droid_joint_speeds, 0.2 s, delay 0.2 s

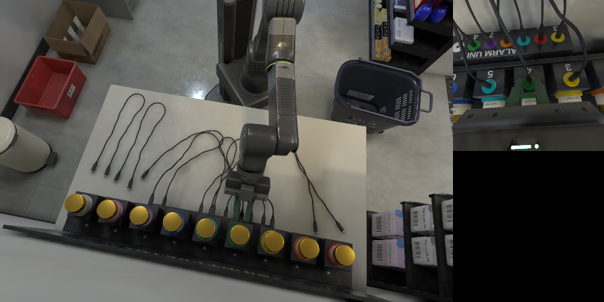R joints 30 30 66 -10 40 14, 610 -414 151, 56 -44 -71, 62 78 0, 21. Torso joints 255. Base. Camera 661 -495 882, -30 17 -94, 47 88 1

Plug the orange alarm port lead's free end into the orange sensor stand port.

[-0.01, -0.12, 0.02, 0.01, 0.10, -0.01, 0.81, 0.000, 0.000, 0.000, 0.00]
